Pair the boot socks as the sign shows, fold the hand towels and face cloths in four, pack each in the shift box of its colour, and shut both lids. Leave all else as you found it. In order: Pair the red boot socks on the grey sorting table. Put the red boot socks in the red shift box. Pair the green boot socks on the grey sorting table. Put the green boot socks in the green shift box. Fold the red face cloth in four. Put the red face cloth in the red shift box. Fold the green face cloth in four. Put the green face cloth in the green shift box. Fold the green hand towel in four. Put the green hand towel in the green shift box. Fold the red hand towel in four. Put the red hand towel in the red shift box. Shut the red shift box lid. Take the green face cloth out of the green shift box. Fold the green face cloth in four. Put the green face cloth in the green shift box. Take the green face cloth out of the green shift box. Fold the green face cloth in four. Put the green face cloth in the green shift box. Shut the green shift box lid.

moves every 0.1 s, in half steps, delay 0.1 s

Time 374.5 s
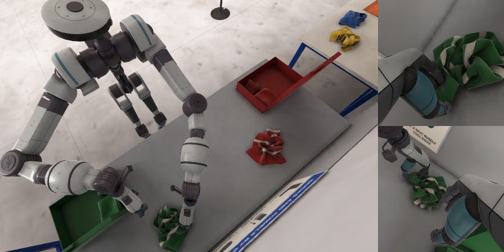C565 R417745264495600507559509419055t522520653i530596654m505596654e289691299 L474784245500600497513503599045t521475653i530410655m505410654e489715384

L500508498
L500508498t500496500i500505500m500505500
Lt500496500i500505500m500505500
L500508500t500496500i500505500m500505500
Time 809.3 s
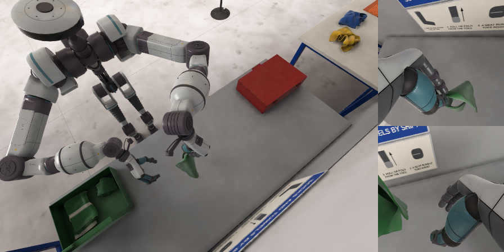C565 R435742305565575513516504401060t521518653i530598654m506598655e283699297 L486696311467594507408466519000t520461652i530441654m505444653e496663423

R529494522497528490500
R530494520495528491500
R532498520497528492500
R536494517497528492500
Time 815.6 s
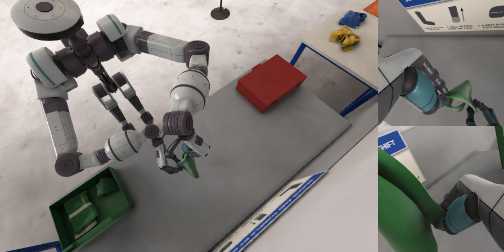C565 R467749308575561475468500405001t522545655i530567656m506566655e329719306 L486696311467594507408466519000t520461652i530441654m505444653e496662423

Rt500508498m500498499
Rt501522493i499485495m500493497
Rt503534487i498479491m501490494
Rt504539484i498475489m501488494
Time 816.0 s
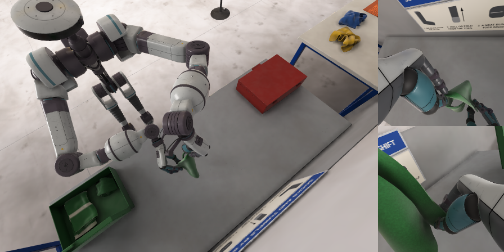C565 R467749308575561475468500405000t521545655i532565656m506563655e329719306 L486696311467594507408466519000t520461652i530441654m505444653e496662423

hold
hold
hold
Ri498477489
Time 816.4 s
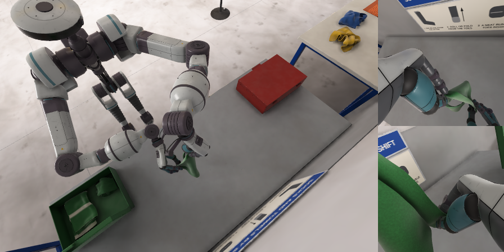C565 R467749308575561475468500405000t518547654i530563655m505563654e329719306 L486696311467594507408466519000t520461652i530441654m505444653e496662423

hold
hold
hold
hold
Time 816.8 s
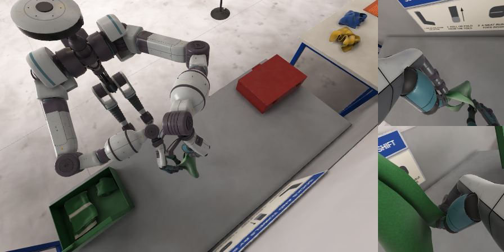C565 R467749308575561475468500405000t519548654i531563655m505563654e329719306 L486696311467594507408466519000t520461652i530441654m505444653e496662423

hold
hold
hold
hold
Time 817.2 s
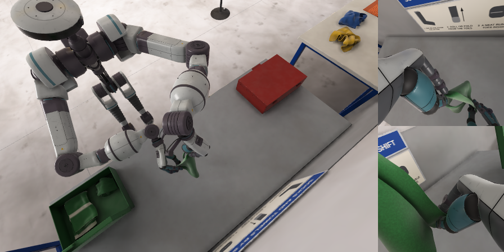C565 R467749308575561475468500405000t519548654i531563655m505563654e329719306 L486696311467594507408466519000t520461652i530441654m505444653e496662423

hold
hold
hold
hold
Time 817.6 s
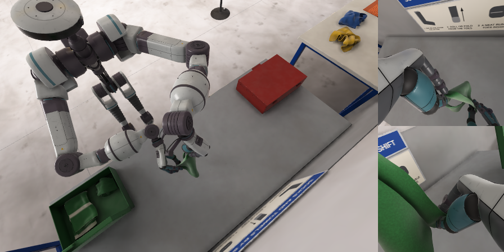C565 R467749308575561475468500405000t519548654i531563655m505563654e329719306 L486696311467594507408466519000t520461652i530441654m505444653e496662423

hold
hold
hold
R499498496500498502500 L502500500500502500500
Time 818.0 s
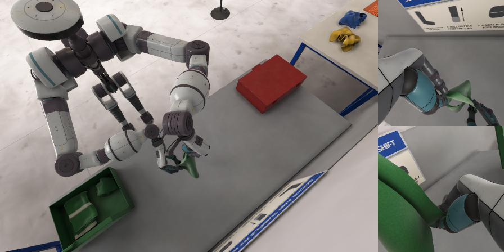C565 R467749308575561475468500405000t519548654i531563655m505563654e329719306 L486696311467594507408466519000t520461652i530441654m505444653e496662423

R497496492499494506500 L506500499498504498500
R498492486501490508500 L508502499499508496500
R496492483501486510500 L510502499497510494500
R494490481501486510500 L510502497497510494500
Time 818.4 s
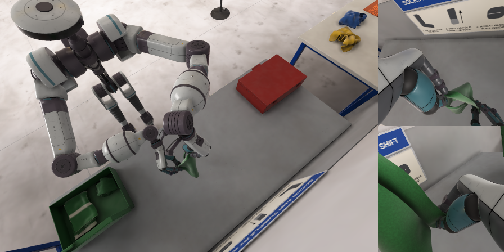C565 R466748305573566480475498403000t519548654i531563655m505563654e327716303 L488696311470595507408469524000t520461652i530441654m505444653e496662424

R494490481500486512500 L510504497497510496500
R497488479500486512500e482466482 L510506497497510496500
R495488479501486510500e482464484 L512506500497510494500
R494488481501486510500 L512506500497510494500
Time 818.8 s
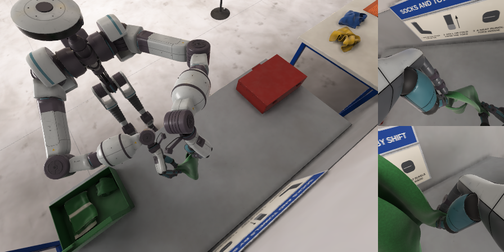C565 R465746301568572488486497401000t519548654i531563655m505563654e323709300 L491698310475597508409474533000t520461652i530441654m505444653e497663426

R494486481500486512500 L512504498497510494500
R494488481500486512500 L512508500497510494500
R495486479501486510500 L510508499497512496500
R495486479499486510500 L510508499497512496500
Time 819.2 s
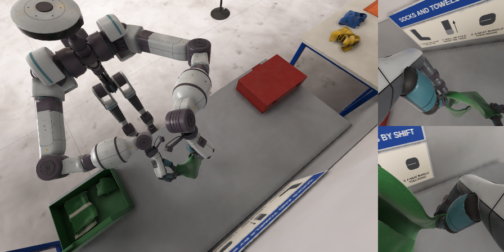C565 R464744298563577494495496400000t519548654i531563655m505563654e319704298 L493699310479598507411478540000t520461652i530441654m505444653e498664429

R495486479498486512500 L512508500495510495500
R495484479498486512500 L514508500495510495500
R495484479498486512500 L514510502495510495500
R497484479497486510500e489466491 L512510502497512496500
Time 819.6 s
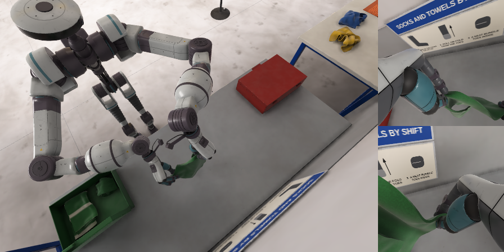C565 R462741293557582499506494400000t519548654i531563655m505563654e317698296 L496701310483598506414483548000t521461652i530440654m505444653e499665432

R496484481497486510500 L512510500497512494500
R494484481498486512500 L512510500495510493500
R495484479498486512500 L510512499495510495500
R497482479497486510500 L510512499495512495500
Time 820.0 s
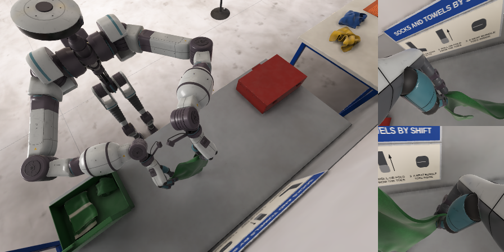C565 R461738289550587502517493402000t519548654i531563655m505563654e315692294 L498703310488599504417488555000t521461652i530440654m505444653e501667435

R498482482497486510500 L510512497495512495500
R498482482494486511500 L510514499495512495500
R498478482495486509500 L510512499495510495500
R498480484495486509500 L508514499494510497500
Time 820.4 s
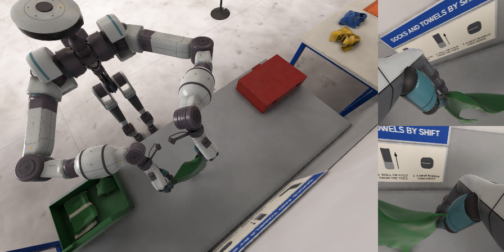C565 R461734285542590504528491404000t519548654i531563655m505563654e314686293 L501706309492600501422493562000t521460652i530440654m505444653e502669438

R498480482495488509500 L508516499494512497500
R500480482494488511500e503468496 L508516499495512495500
R500480484494486511500 L508516497495512495500e506504517
R502478484495486509500 L506514497495512495500
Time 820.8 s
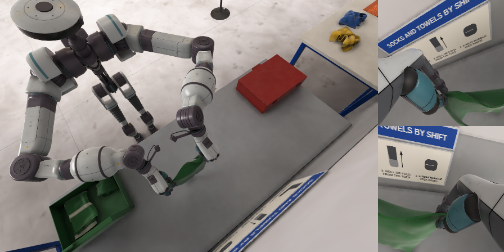C565 R460730282535594504538490408000t519548654i531563655m505563654e315680292 L503709309495600498428498569000t521460652i530440654m505444653e503671442

R500480484495486509500 L506514497494510497500
R502478484495486509500 L505514495492510497500
R504482486495486509500 L507514495492512497500
R504484486493486509500 L504514497494512497500
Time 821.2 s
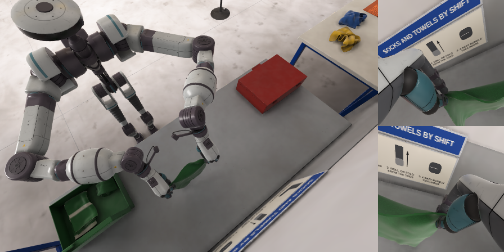C565 R460726278528596503548489413000t519548654i531563655m505563654e316676292 L504712307498600494434503575000t521460652i530440654m505444653e504674445

R504482488491486509500 L505514495494512497500
R504482488491488509500e508476501 L503514494492512497500
R506482487493488507500e508474501 L503512494492512497500
R506482489493486507500 L505512495494512497500
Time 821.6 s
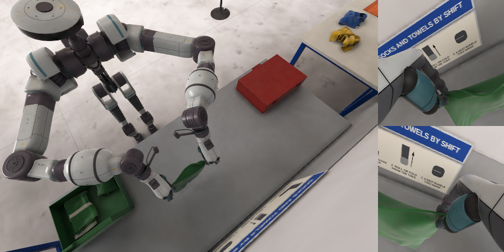C565 R461722275521598499557487419000t519548654i531563655m505563654e317671292 L505715306499599489441508580000t521460652i530440654m505444653e504676447

R504486488493486509500 L505516495494512497500
R504484488493488507500 L503512494494510497500
R505486491493490505500 L503508494494508497500
R503490492495492505500 L501508496496508497500
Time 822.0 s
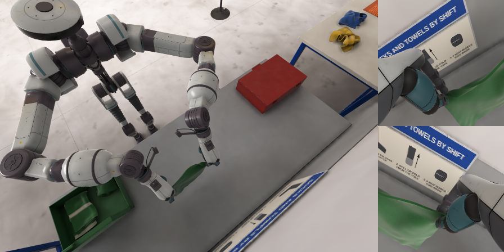C565 R462719273516599496565486425000t519548654i531563655m505563654e319668292 L506718305501599486447512584000t521460652i530440654m505444653e504678449

R503492496496494503500 L500506498496506499500
L500502498498502500500
R500500500
hold
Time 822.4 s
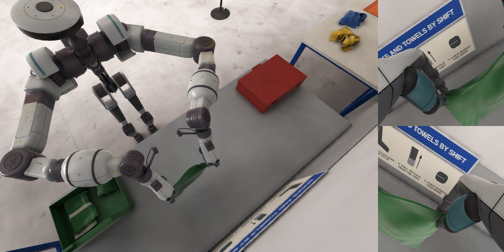C565 R462718272515599494567486427000t519548654i531563655m505563654e320668293 L506718304501599484449514585000t521460652i530440654m505444653e504679450

hold
hold
hold
hold
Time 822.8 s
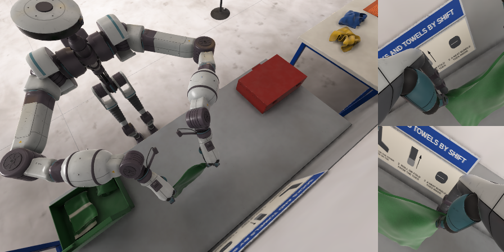C565 R462718272515599494567486427000t519548654i531563655m505563654e319668293 L506718304501599484449514585000t521460652i530440654m505444653e504679450

hold
hold
hold
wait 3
R505502495 L505506495
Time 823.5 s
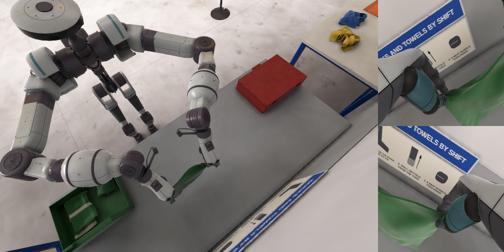C565 R462718272515599494567486427000t519548654i531563655m505563654e319668293 L506718304501599484449514585000t521460652i530440654m505444653e504679450

R508508489 L509512489
R512516483 L512518483498502498500
R515520480498500498500 L515522480
R515522482 L513528481496500497500
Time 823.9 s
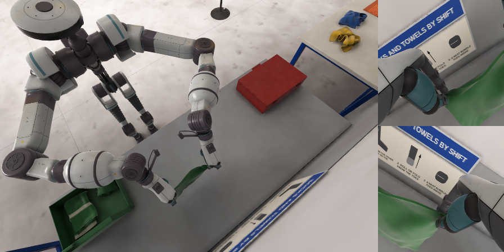C565 R465721269515599494567485427000t519548654i531563655m505563654e322669293 L508722301501599484450515585000t522460652i530440654m505444653e504681447

R510526483498500498500 L512530485496500497500
R506530489496500497500e504512501 L507534491496500497500
R503532496496500497500e498512500 L503534496496500497500e499512504
R500532500496500497500e496518499 L500536500494500497500
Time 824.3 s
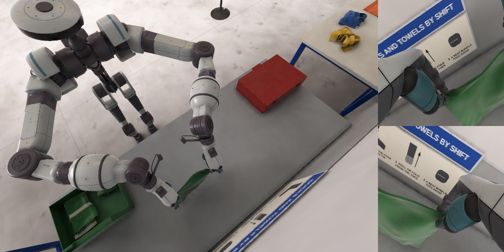C565 R466727267517598492566483427000t519548654i531563655m505563654e323672293 L510729299503598482450517585000t522460652i530440654m505444653e503684446

R496534503497500496500e492522499 L499534504494500497500
R491532509495500495500 L492532511494500497500
R486524516495500495500 L487524519494500497500
R483516524 L485516524496500497500
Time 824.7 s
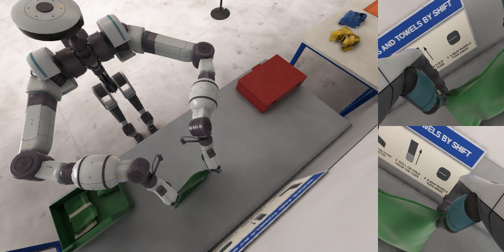C565 R465734268520597489566478428000t519548654i531563655m505563654e320677293 L508735300505597478451522584000t522460652i530440654m505444653e503688450

R480510530496500497500 L480510530496500497500
R478506529496500497500 L480506530496500497500
R478508529498500498500e476502497 L478508529496500497500
R478508529498500498500 L478508529
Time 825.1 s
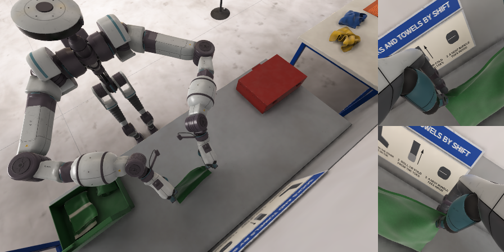C565 R461735275522597487565475428000t519548654i531563655m505563654e315679292 L504737307507597475451525583000t522460652i530439654m505444653e504691457

R478506529 L480506530498500498500e504500531
R478504529498500498500 L480506530498500498500e502498529
R480506530496500497500 L480508530498500500500
R478512529 L478512529498500500500
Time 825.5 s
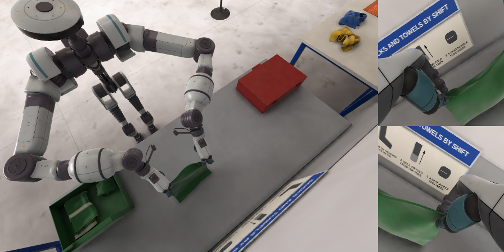C565 R456737281524596484564472429000t519548654i531563655m505563654e310680292 L499738313508596473451527583000t522460652i530439654m505444653e505691463

R478512529498500500500 L478510529498502498500
R480508528 L480510528498500498500
R480512528498498498500 L480512528498500500500
R480514528 L480512528498500500500
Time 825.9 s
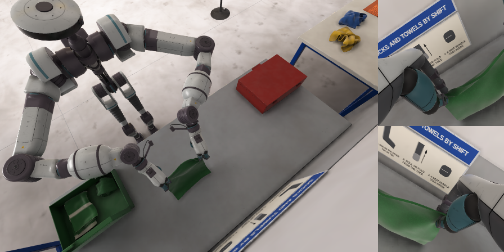C565 R451739288525595483564470429000t519548654i531563655m505563654e306683292 L494741320509595471452530582000t522460652i530439654m505444653e505694469

R478514527498500500500e486506500 L482512528496500497500
R480512528498500500500e488504500 L480514528
R482514528498500498500e486508500 L480516528
R480516528 L480518528498500500500e501502524
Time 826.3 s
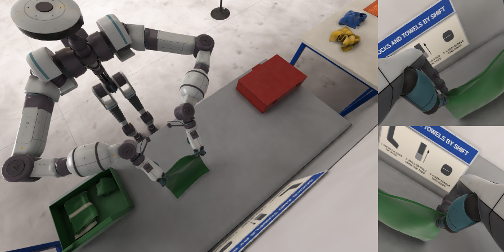C565 R447742293526595482564469430000t519548654i531563655m505563654e303685292 L491743325510595470452532582000t522460652i530439654m505444653e504695475

R478518525498500500500 L480518528
R480518526 L480516526
R482518526 L482518526498500498500
R482520526498500498500 L482520526
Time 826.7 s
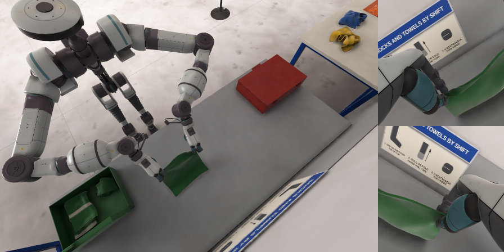C565 R443745298527594481564468430000t519548654i531563655m505563654e300688293 L486747330511594468452533581000t522460652i530439654m505444653e504697480

R480520526 L482520526
R480520526e490510503 L482518526498500500500
R482518526e492506503 L482520526
R482520526e492510503 L483520524
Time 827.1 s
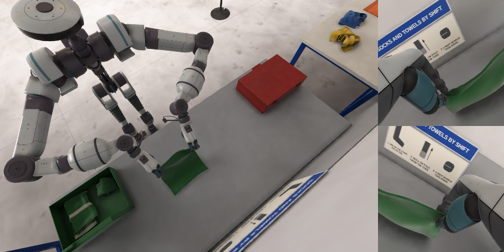C565 R439749304528594480563466430000t519548654i531563655m505563654e298691293 L483751336512594467452535581000t522460652i530439654m505444653e503699484

R481522524e492514503 L483522524
R481522524e492514503 L481522524
R483518524e494512503 L483520524
R482520526e494514503 L482520526
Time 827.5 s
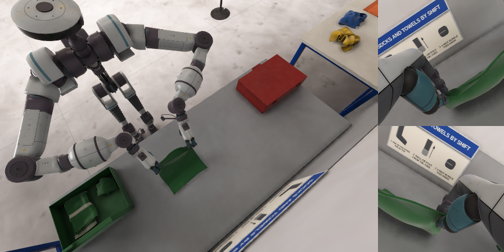C565 R435754309528594480563466430000t519548654i531563655m505563654e296694294 L479756341511594467452534581000t522460652i530439654m505444653e502700488

R482522526e494516503 L482520526
R483520524e494514503 L483522524
R483518524498500500500e494510503 L483522524
R481522524 L483520524
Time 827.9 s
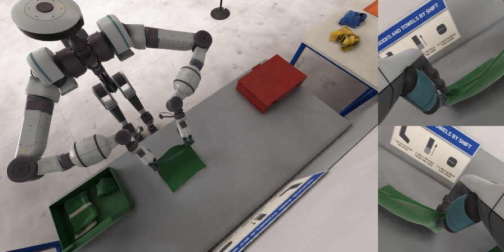C565 R431758315528594480563466430000t519548654i531563655m505563654e295697295 L475760347511594467452534581000t522460652i530439654m505444653e501702492

R483522524 L483520524
R482522526 L482520526
R482518526 L482520526
R480518526 L482520526
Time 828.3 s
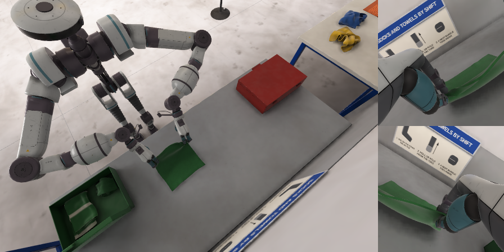C565 R427763320528594479563466430000t519548654i531563655m505563654e293701296 L471765352511594467452534581000t522460652i530439654m505444653e500704496

R481518524 L481520524
R481520524e496510503 L483518524e498500514
R483520524 L483518524e498498514
R485516522 L485516524
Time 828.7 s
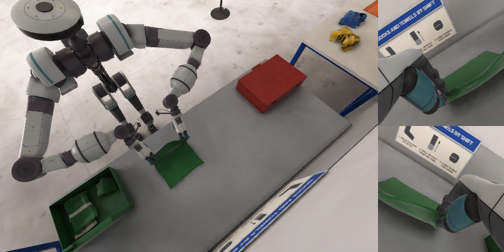C565 R423767325528594479563466430000t519548654i531563655m505563654e292704297 L467768357512594467452534581000t522460652i530439654m505444653e499704499

R485514520 L485516520
R488512515 L488512515
R493508509 L493508509
R497504506 L497504506
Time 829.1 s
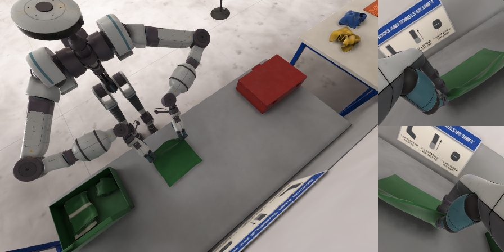C565 R421769328528594479563466430000t519548654i531563655m505563654e291706298 L464771361511594467452534581000t522460652i530439654m505444653e499705501

L500502502
hold
hold
hold
R503496494504500503500 L503496494502502500500
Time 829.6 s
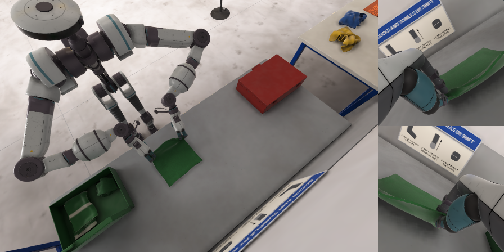C565 R421769329528594480563466430000t519548654i531563655m505563654e291706298 L464771361511594467452534581000t522460652i530439654m505444653e499705501

R508492487505500505500 L508492489506502503500
R515490482507500507500 L512488483509500505500
R517490478509500509500e513472490 L517486480511500508500
R520490474511498509500e513468490 L519488476513500508500
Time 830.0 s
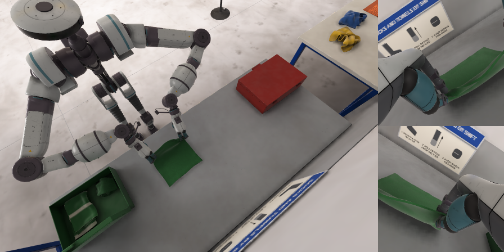C565 R423768326523596484565473429000t519548654i531563655m505563654e293702296 L467769358508596473452528583000t522460652i530439654m505444653e500703498

R520490474511498509500e513472492 L519488476513500508500
R520494474511500509500e515478492 L517494476513500506500
R520494474511500509500 L517494476513500506500
R520496474513500510500 L519498476513500508500
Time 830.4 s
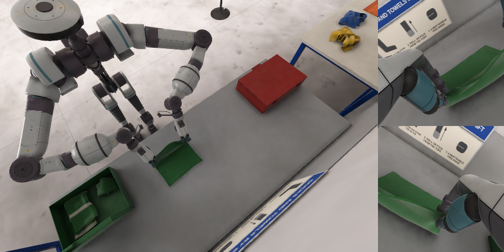C565 R427767321516598492567483427000t519548654i531563655m505563654e296697295 L470768353503598482451517585000t522460652i530439654m505444653e502701491

R522496475513500510500 L519496476513500508500
R520498474511500509500 L517498478513500508500e507486465
R520498474511500509500 L517498476513500508500e507484463
R520498474511500509500 L519500476513500508500
